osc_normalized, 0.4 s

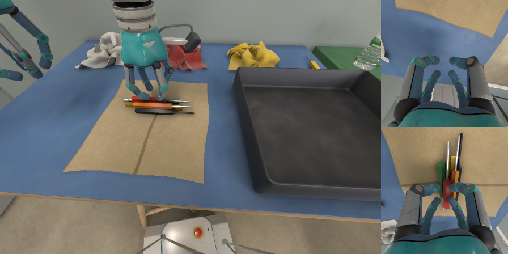R 430 30 44, -1 0 -100, -53 85 1, 29, tips 0 -21 123, 21 0 123, 0 21 123, -21 0 123. L 430 233 118, 0 0 -100, -69 -72 0, 29, tips 0 21 123, 21 0 123, 0 -21 123, -21 0 123. Base. Head -9 52. Camera 151 -11 253, 61 -9 -79, -15 -99 0

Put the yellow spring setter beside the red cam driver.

[0.005, -0.057, 0.308, 0.000, 0.000, 0.000, 0.40, 0.000, -0.025, 0.005, 0.031, 0.000, -0.001, 0.000, 0.024, 0.004, -0.022, 0.000, 0.001, 0.000, 0.000, 0.000, 0.000, 0.000, 0.000, 0.55, 0.000, 0.000, 0.000, 0.000, 0.000, 0.000, 0.000, 0.000, 0.000, 0.000, 0.000, 0.000, 0.000, 0.000, 0.000, 0.000, 0.000]
